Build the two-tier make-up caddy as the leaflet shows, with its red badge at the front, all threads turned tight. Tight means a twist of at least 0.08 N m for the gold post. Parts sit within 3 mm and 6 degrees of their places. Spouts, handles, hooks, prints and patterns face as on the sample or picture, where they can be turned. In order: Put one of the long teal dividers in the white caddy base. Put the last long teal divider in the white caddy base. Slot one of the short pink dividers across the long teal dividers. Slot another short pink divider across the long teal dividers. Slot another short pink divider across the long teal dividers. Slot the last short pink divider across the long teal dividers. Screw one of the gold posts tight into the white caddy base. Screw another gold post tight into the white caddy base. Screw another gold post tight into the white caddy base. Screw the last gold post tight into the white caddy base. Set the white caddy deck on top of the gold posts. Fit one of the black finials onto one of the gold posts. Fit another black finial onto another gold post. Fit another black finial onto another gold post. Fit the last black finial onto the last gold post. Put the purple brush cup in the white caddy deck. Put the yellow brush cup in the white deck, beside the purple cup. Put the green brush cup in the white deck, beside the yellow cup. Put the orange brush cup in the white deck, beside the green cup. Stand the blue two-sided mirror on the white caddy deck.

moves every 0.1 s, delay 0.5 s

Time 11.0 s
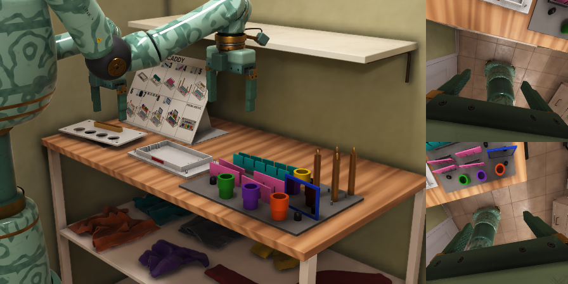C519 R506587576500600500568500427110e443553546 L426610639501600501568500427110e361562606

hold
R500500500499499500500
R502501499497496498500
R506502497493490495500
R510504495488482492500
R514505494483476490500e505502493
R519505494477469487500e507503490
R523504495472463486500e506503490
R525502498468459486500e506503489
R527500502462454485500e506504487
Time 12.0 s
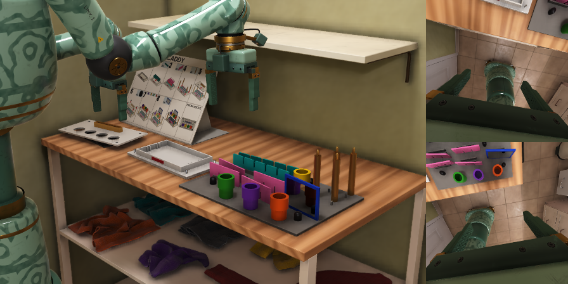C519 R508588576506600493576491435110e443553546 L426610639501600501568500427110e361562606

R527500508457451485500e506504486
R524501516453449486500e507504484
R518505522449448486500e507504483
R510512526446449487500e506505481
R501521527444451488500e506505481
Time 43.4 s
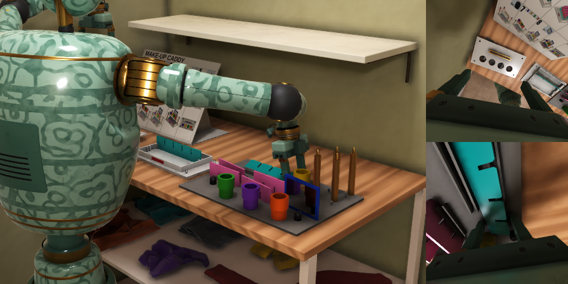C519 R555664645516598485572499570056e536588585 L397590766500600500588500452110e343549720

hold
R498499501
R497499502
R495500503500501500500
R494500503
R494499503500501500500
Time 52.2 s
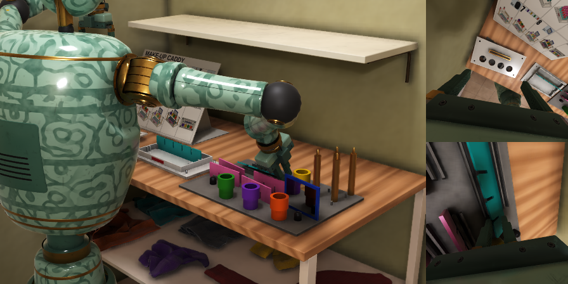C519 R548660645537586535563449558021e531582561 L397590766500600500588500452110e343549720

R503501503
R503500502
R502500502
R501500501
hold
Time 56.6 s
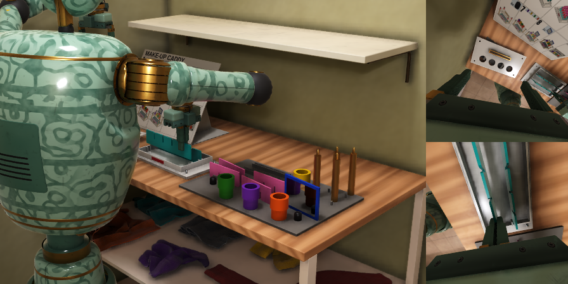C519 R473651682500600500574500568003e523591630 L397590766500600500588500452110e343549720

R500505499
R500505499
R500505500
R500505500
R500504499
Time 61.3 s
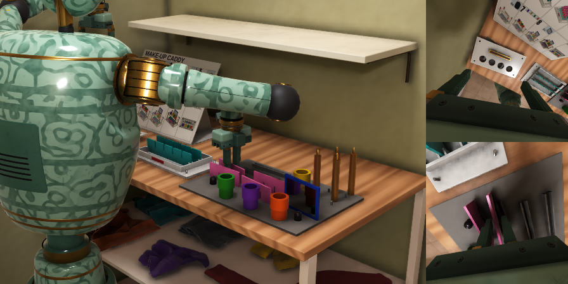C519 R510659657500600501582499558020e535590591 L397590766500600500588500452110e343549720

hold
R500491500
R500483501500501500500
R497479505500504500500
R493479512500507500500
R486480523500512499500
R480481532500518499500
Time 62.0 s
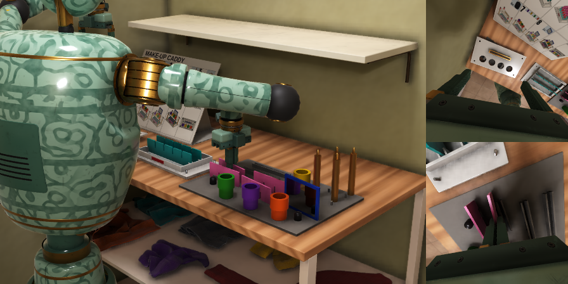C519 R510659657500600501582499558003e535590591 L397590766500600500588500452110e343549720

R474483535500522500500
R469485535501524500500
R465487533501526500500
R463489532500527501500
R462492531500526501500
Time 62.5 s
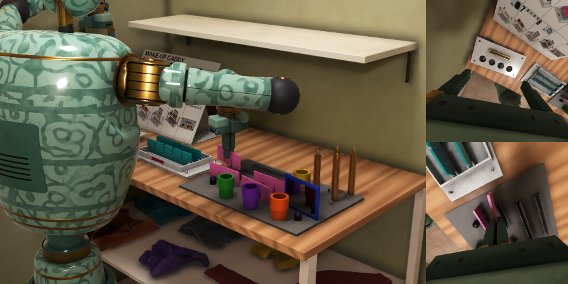C519 R506649662501600501588499548003e536586597 L397590766500600500588500452110e343549720

R461494530501526500500
R460496530501527500500
R461498529501527501500
R461501530501527501500
R461503530501526500500
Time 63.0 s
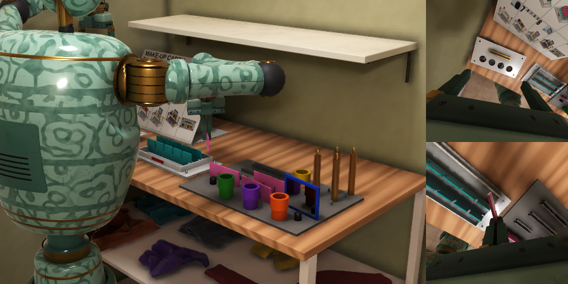C519 R489641681501600500600499503003e529581622 L397590766500600500588500452110e343549720

R466505528501523500500
R471507524501520500500
R480508517501515500500
R487507511501510501500
R494503505501505501500
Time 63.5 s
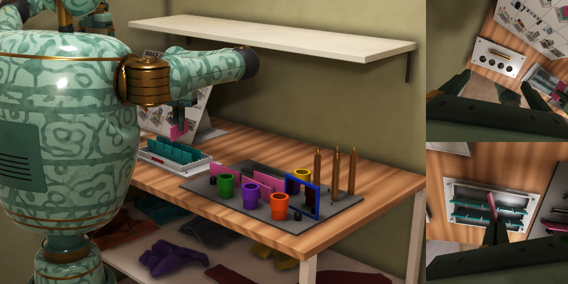C519 R468640699500600500589500454003e514577644 L397590766500600500588500452110e343549720

hold
hold
hold
R500501500
R500503500
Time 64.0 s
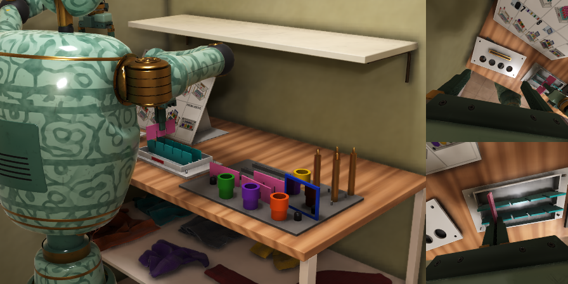C519 R454644711501600500569500427003e499577656 L397590766500600500588500452110e343549720

R500505499
R500505499500501500500
R500505499
R500505500
R500505500
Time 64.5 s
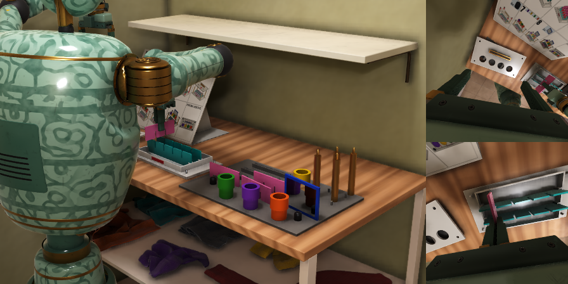C519 R454644711500600501568500426003e499577656 L397590766500600500588500452110e343549720

R500504499
R500504499
R500505499
R499505500
R499505500
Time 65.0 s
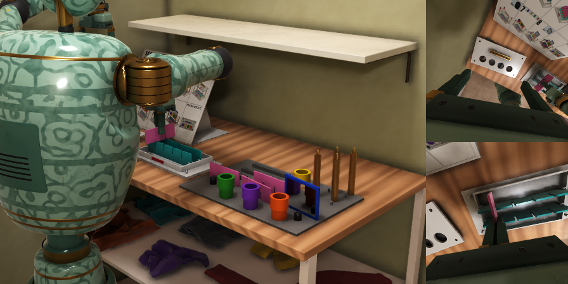C519 R454648711500600501567500426003e499579656 L397590766500600500588500452110e343549720

R500505499
R500504499
R500504499
R500505500
R500505500
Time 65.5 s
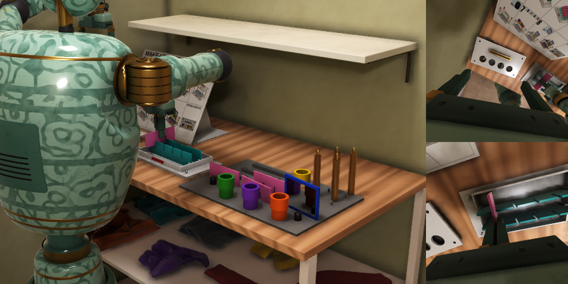C519 R454650711500600501567500426003e498581656 L397590766500600500588500452110e343549720

R499505499
R499505499
R500504500
R500504500
R500505500
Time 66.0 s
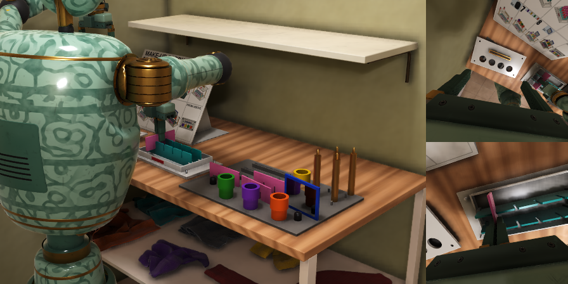C519 R454653711500600501567500426003e498583656 L397590766500600500588500452110e343549720

R500505499
R500504499
R500503499
hold
hold
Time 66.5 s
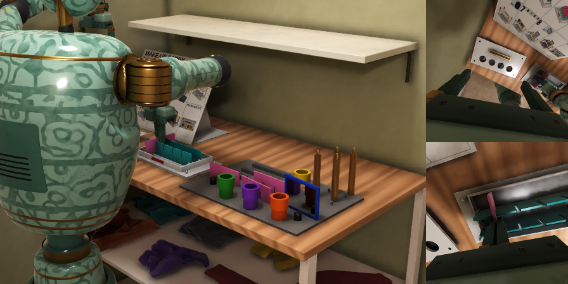C519 R454656711500600501567500426003e498585656 L397590766500600500588500452110e343549720

R499500500500500500512
hold
hold
hold
hold
hold
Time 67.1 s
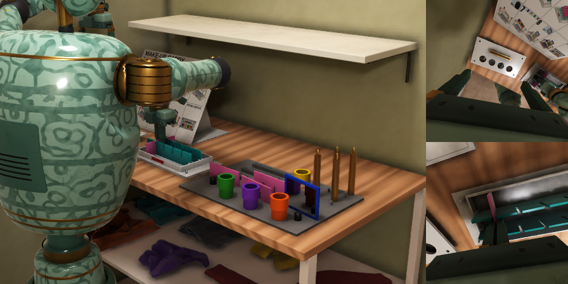C519 R454658711500600501567500426003e497586656 L397590766500600500588500452110e343549720

hold
hold
hold
hold
hold
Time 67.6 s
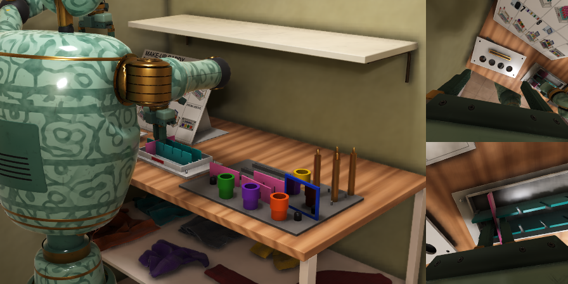C519 R454658711500600501567500426015e497586656 L397590766500600500588500452110e343549720

hold
hold
R500491499
R501482499
R502477497500498500500
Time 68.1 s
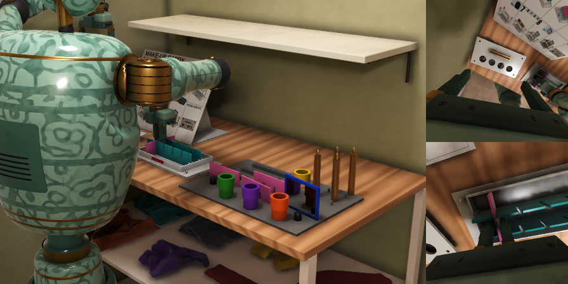C519 R454658711500600501567500426015e497586656 L397590766500600500588500452110e343549720

R504478494500495500505
R513483485500488500500
R523488475500481500500
R529493467499476500500
R532497463499472500500
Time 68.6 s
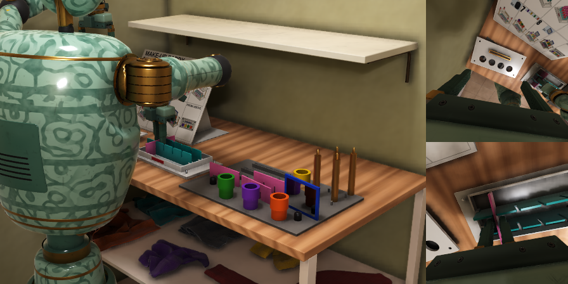C519 R454655711500600501567500426015e498584656 L397590766500600500588500452110e343549720

R533500461499470500500e536509463
R534501460499470500500
R534501460499470500500
R533501461500470500500
R533502460500470499500
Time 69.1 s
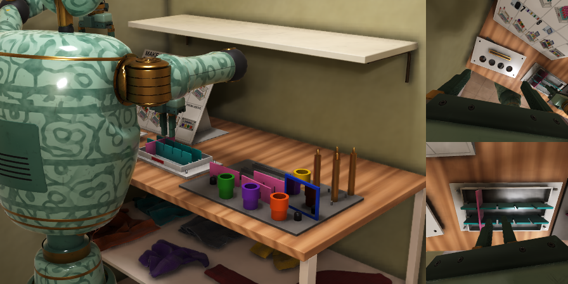C519 R463646701500600501584500446020e510579648 L397590766500600500588500452110e343549720

R534502459499470499500
R534503459499470500500
R532503461499471500500
R529503463499473499500
R526503468500477499500
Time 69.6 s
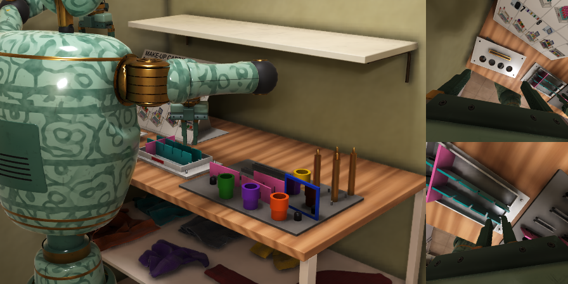C519 R481647679499600501600501501020e528583625 L397590766500600500588500452110e343549720

R520502476500482500500
R512501484499488500500
R506500492
R502500497
hold
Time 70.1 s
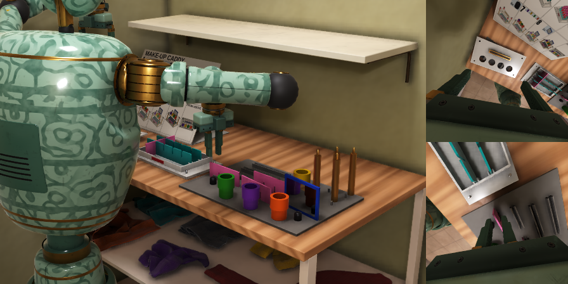C519 R498648658500600501585500553020e536585597 L397590766500600500588500452110e343549720

hold
R500506500500499500500
R500512500
R499517500
R499520500
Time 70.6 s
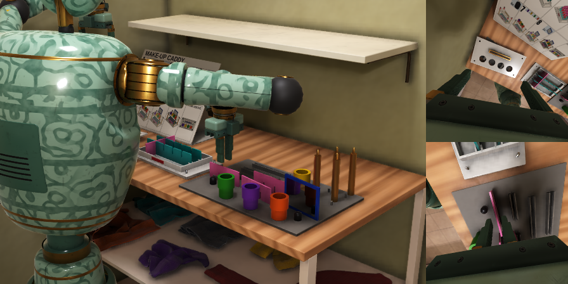C519 R504649650500600500573500568020e536584586 L397590766500600500588500452110e343549720

R500516499
R500512499
hold
R500501500
hold
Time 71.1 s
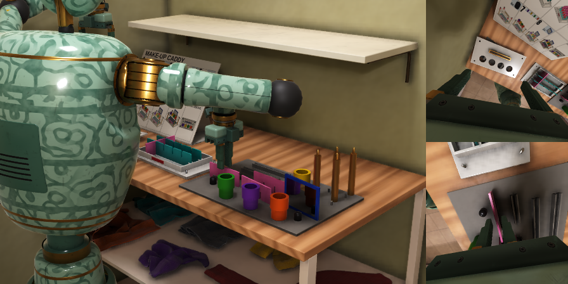C519 R504655650500600500573500569020e536586587 L397590766500600500588500452110e343549720

R500500500500500500480
hold
hold
hold
hold
hold
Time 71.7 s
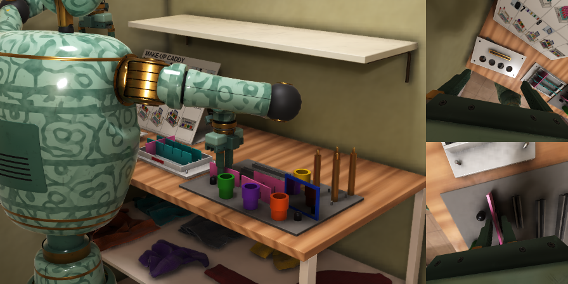C519 R504659650500600500573500569020e536589587 L397590766500600500588500452110e343549720

R500490500
R499481501500499500500
R494478505500494500500
R489479511500488500500
R481481521500480500500
R473482529500474500500
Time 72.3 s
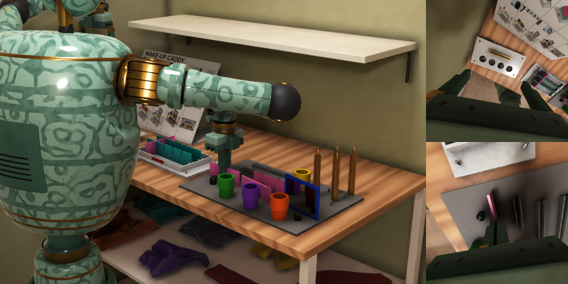C519 R504659650500600500573500569003e536589587 L397590766500600500588500452110e343549720

R470484532500471500500
R469485534501469501500
R470487534501469501500
R470489535501469500500
R470492537501470500500
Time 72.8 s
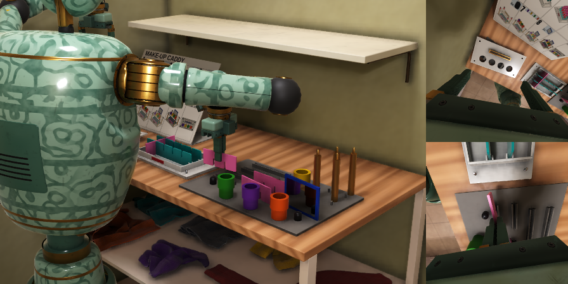C519 R499649656500600500559500581003e536586594 L397590766500600500588500452110e343549720

R471496538501470500500
R471499538501470500500
R471502537501470500500
R472506534501472500500
R475508530501475500500
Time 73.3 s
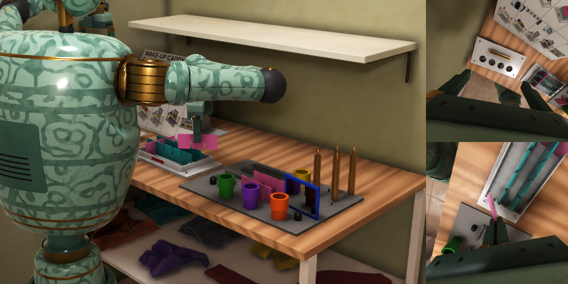C519 R483641675499600500504500600003e530586620 L397590766500600500588500452110e343549720

R481508523501481500500
R487507515501488500500
R494504506501495500500
hold
hold
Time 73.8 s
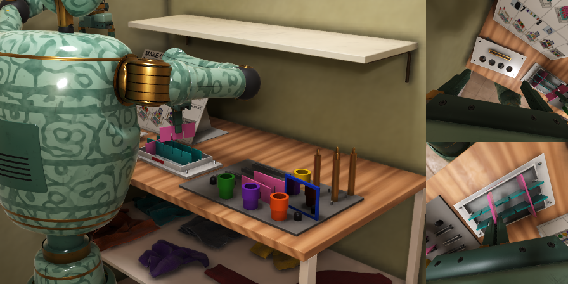C519 R467641696500600500449500586003e515590641 L397590766500600500588500452110e343549720

hold
R500500500500500500500
R500501500
R500503499
R500504499
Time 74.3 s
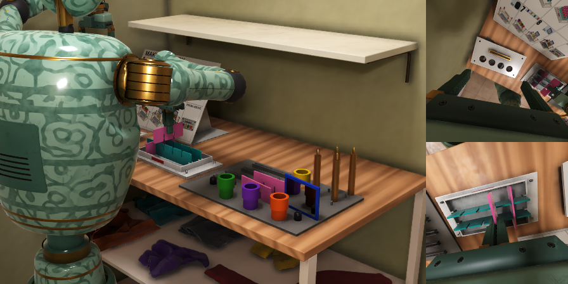C519 R461644703500600500433500574003e507593648 L397590766500600500588500452110e343549720

R500505499
R500505499
R500505499
R500504499
R500504499
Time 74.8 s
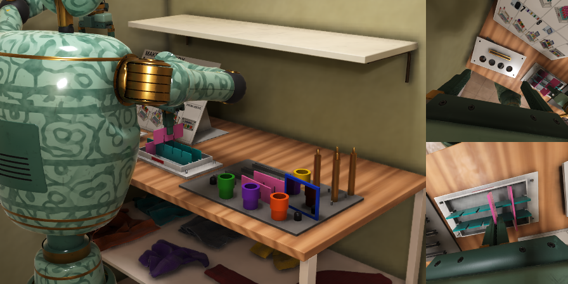C519 R461645703500600500433500574003e507594647 L397590766500600500588500452110e343549720

R500505500
R500505500
R500505500
R500505499
R499505499
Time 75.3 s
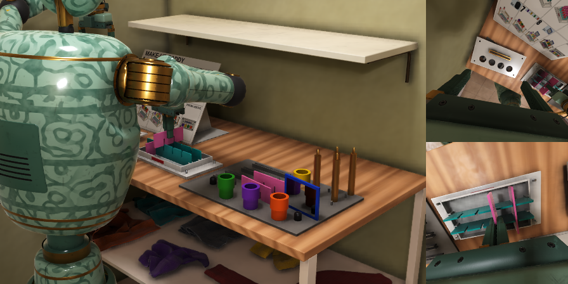C519 R461648703500600500433500574003e507596647 L397590766500600500588500452110e343549720

R500504500
R500504500
R500505499
R499505499
R500505499
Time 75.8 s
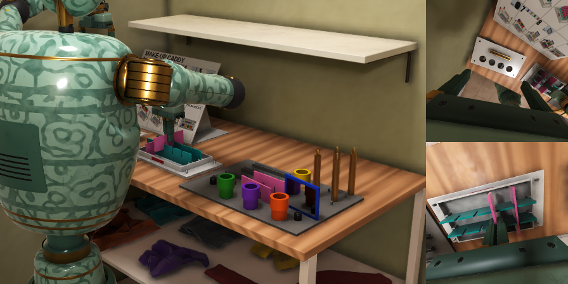C519 R461651703500600500433500574003e507598647 L397590766500600500588500452110e343549720

R500505500
R500505500
R499504499
R500504499
R500504499
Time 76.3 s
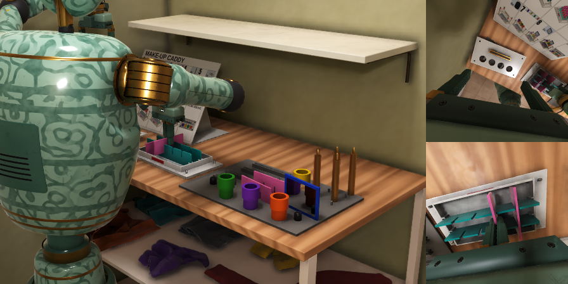C519 R461654703500600500433500574003e506600646 L397590766500600500588500452110e343549720

R500505500
R500504500
hold
hold
R500500499500500500512
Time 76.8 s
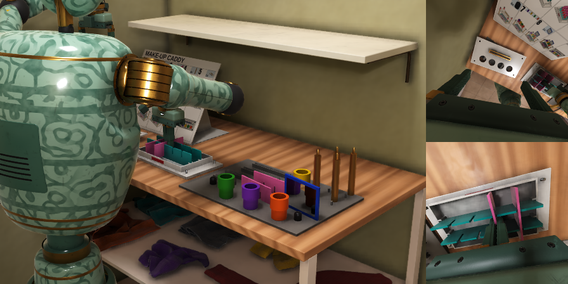C519 R461657703500600500433500574003e506602646 L397590766500600500588500452110e343549720

hold
hold
hold
hold
hold
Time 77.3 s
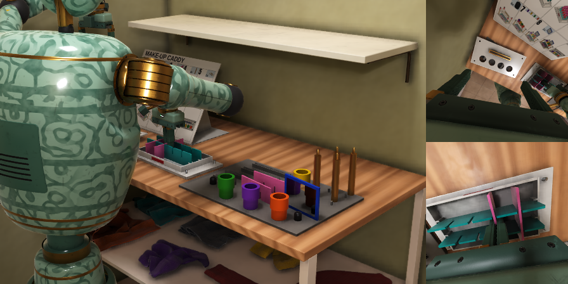C519 R461658703500600501433500574005e505603646 L397590766500600500588500452110e343549720

hold
hold
hold
hold
hold
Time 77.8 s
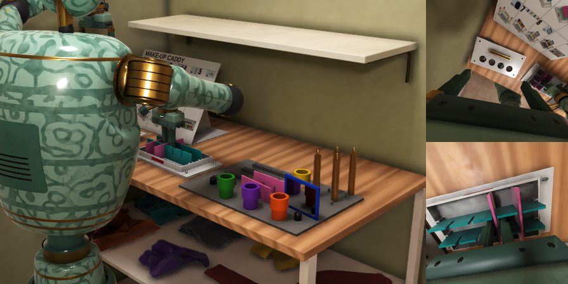C519 R461658703500600500433500574015e506603646 L397590766500600500588500452110e343549720

hold
hold
R500491500
R500482499
R501478497500501500500
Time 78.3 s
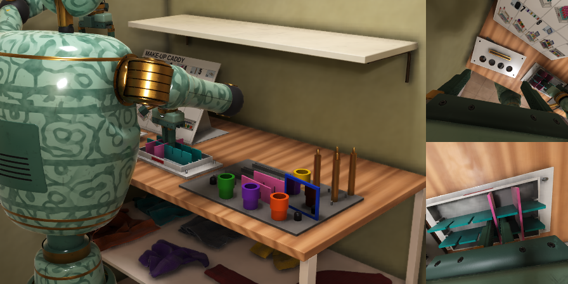C519 R461658703500600500433500574015e506603646 L397590766500600500588500452110e343549720

R504478495499503500500
R511483487499508500500
R518488479500513500505
R522493473500516500500
R524497470499518500500e525497472
R525500470499518500500
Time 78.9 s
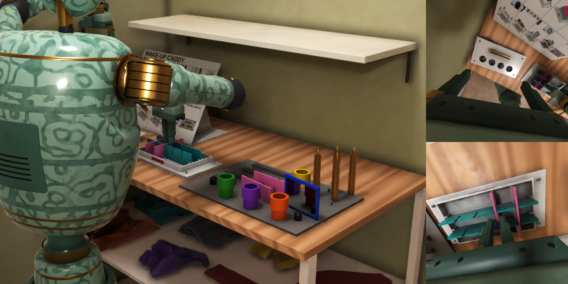C519 R462651702500600500434500575015e507599646 L397590766500600500588500452110e343549720

R524501471500518500500
R525501470500518500500
R525500470499518500500
R524500470499518500500
R524501471499518500500
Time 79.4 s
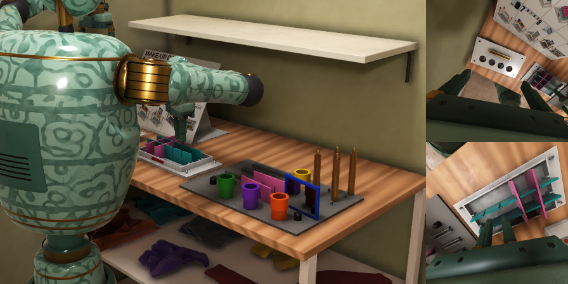C519 R472646689500600500457500590020e518593636 L397590766500600500588500452110e343549720

R524501470499518500500
R524501469499518500500
R524500470500517500500
R524500471500517500500
R524500470499518500500
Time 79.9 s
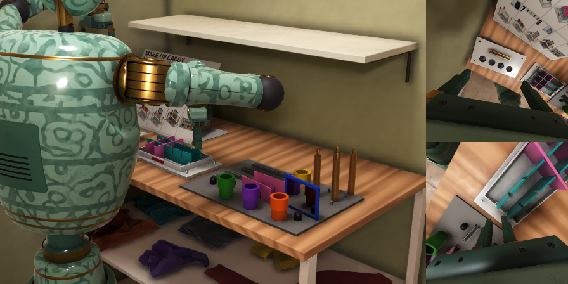C519 R486647673500600501490499599020e530591618 L397590766500600500588500452110e343549720

R524501470499518500500
R523501470500518500500
R523500470500517500500
R524500470499518500500
R523501470499518500500
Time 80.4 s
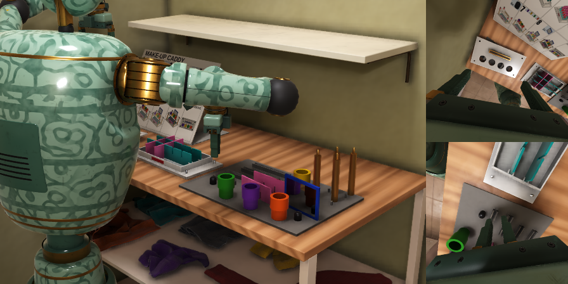C519 R499647656499600501524500597020e535588596 L397590766500600500588500452110e343549720

R523501469500518499500
R523501469500517499500
R521501471500516500500
R517501476500514500500
R513501481499511500500
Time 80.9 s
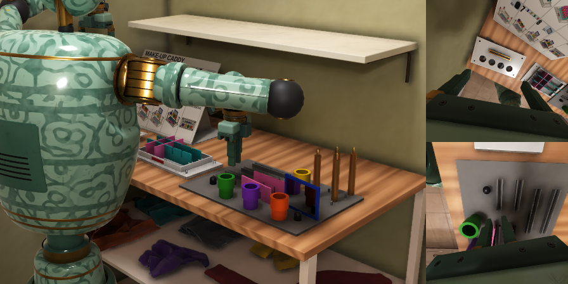C519 R512648640499600500556500583020e535583574 L397590766500600500588500452110e343549720

R509500487499507500500
R505500494
R501500498
hold
hold
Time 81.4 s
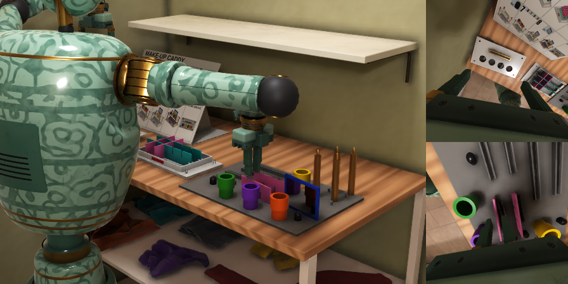C519 R523649625500600501578500563020e529577555 L397590766500600500588500452110e343549720

R499505500
R499512501
R500517500
R500519500
R499516500
R499512499
